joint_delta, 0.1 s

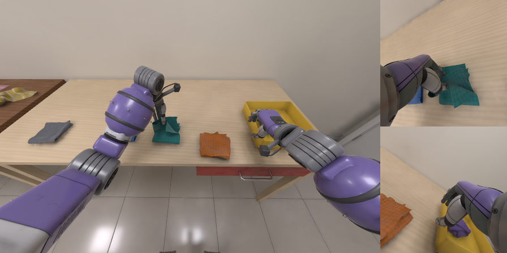R joints 29 55 -15 136 10 -62 51, 496 -241 929, 45 1 -90, 90 1 45, 44, tips 15 17 124, 21 76 125, 4 76 125, -12 77 122. L joints 72 12 -28 87 18 -109 45, 570 121 880, -32 -11 -94, -89 -32 33, 0, tips 16 -40 123, 22 -55 125, 4 -55 125, -13 -50 122. Torso joints 412. Base. Head 0 48. Camera 172 0 1291, 67 0 -74, 0 -100 0

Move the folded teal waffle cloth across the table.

R500500500500500500500499t500500500i500500500m500501500r500501500 L504499502485508509488499t501493497i500504498m500502499r500499500
